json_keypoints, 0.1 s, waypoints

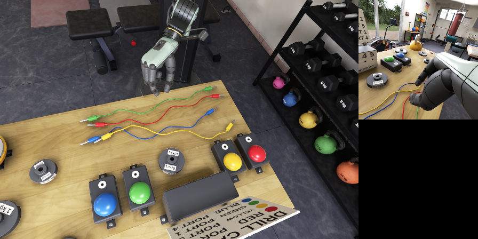R 597 -18 138, 44 15 -88, 66 -72 21, 12, tips 20 32 148, 21 75 149, 8 53 89, -13 48 79. Base. Camera 1031 34 679, -52 4 -85, -12 99 12
{"arm": {"points": [543.5, -35.2, 244.5, 585.9, -6.0, 134.9, 607.3, -29.1, 141.8], "thumb": [20.1, 32.3, 148.2], "index": [21.1, 74.8, 149.4], "middle": [7.9, 52.5, 89.0], "ring": [-13.2, 48.1, 79.0]}, "base": [0.0, 0.0, 0.000]}

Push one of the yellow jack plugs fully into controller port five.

{"arm": {"points": [557.2, -7.1, 242.0, 596.9, 21.7, 131.8, 614.8, 7.8, 137.1], "thumb": [19.6, 37.9, 147.7], "index": [21.0, 72.9, 149.1], "middle": [7.9, 52.6, 88.7], "ring": [-13.2, 48.1, 79.2]}}
